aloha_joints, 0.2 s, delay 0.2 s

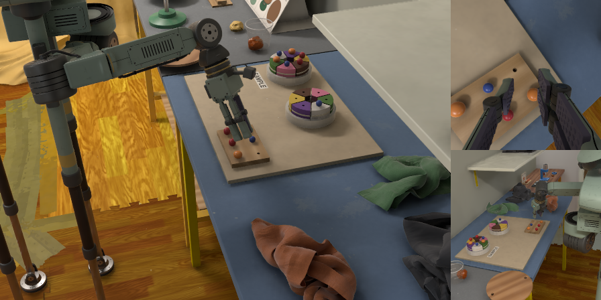R joints 113 105 -76 126 -98 83 50, 545 -369 93, 27 -42 -87, -58 -79 20, 30. Torso joints 561. Base. Camera 229 -1541 911, 18 79 -59, 97 -24 -3
[1.968, 1.835, -1.325, 2.200, -1.710, 1.456, 0.875, 0.25, 0.561, 0.000, 0.000, 0.000]

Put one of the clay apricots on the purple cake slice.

[2.008, 1.818, -1.354, 2.231, -1.744, 1.449, 0.908, 0.25, 0.561, 0.000, 0.000, 0.000]
